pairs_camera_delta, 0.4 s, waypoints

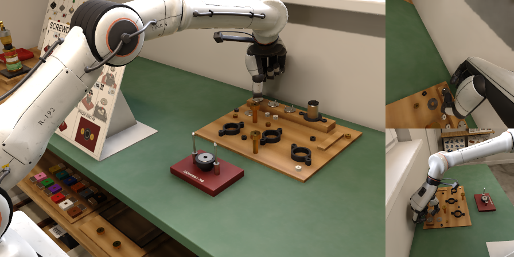R 185 -103 1213, 8 87 49, 14 -49 86, 17, tips 24 40 155, 24 94 156, 9 62 105, -14 57 94, -30 56 84. Base. Camera 566, -8 -87 -49

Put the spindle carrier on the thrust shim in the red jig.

position x=+4 y=+21 z=+12 rotation rx=+0.1 ry=+0.0 rz=+0.0 thumb thumb_x=+0 thumb_y=-1 thumb_z=+0 index index_x=+0 index_y=+0 index_z=+0 middle middle_x=+0 middle_y=+0 middle_z=+0 ring ring_x=+0 ring_y=+0 ring_z=+0 little little_x=+0 little_y=+0 little_z=+0
